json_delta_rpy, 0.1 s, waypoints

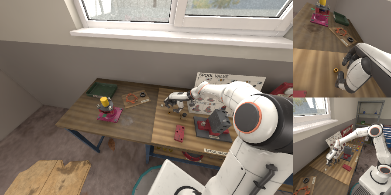R 499 312 51, -17 3 -99, 9 100 1, 12, tips 24 42 154, 25 91 156, 9 61 105, -14 57 94, -30 56 84. Base. Camera 7 204 687, 56 40 -73, 58 -82 0

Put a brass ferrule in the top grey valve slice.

{"arm": {"position": {"x": 0.8, "y": 0.1, "z": -8.0}, "rotation": {"roll": 0.8, "pitch": 6.2, "yaw": -0.1}, "thumb": {"thumb_x": 0.1, "thumb_y": 0.1, "thumb_z": 0.0}, "index": {"index_x": 0.0, "index_y": -0.3, "index_z": -0.1}, "middle": {"middle_x": 0.0, "middle_y": 0.2, "middle_z": 0.3}, "ring": {"ring_x": 0.0, "ring_y": 0.0, "ring_z": -0.6}, "little": {"little_x": 0.2, "little_y": 0.0, "little_z": 0.0}}, "base": {"forward": 0.0, "left": -0.3, "turn_left": 0.0}}
